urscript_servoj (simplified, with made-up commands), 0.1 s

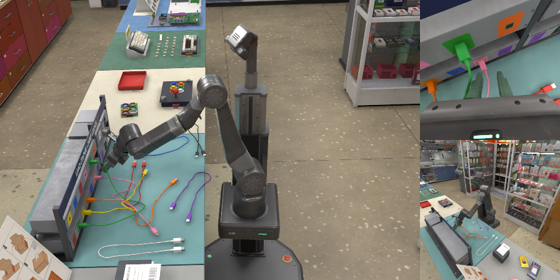R joints 75 26 91 -32 34 51, 88 -589 103, -15 -58 -80, -97 24 0, 28. Torso joints 315. Base. Camera 1596 -13 1228, -83 -8 -54, -8 100 -3
servoj([1.3166, 0.4612, 1.5871, -0.5506, 0.5870, 0.8844])
rq_move(191)
set_torso([0.315])
set_base([0.000, 0.000, 0.0000])

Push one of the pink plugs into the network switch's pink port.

servoj([1.2759, 0.4498, 1.5966, -0.6341, 0.7707, 1.2215])
set_base([0.000, 0.000, 0.0001])
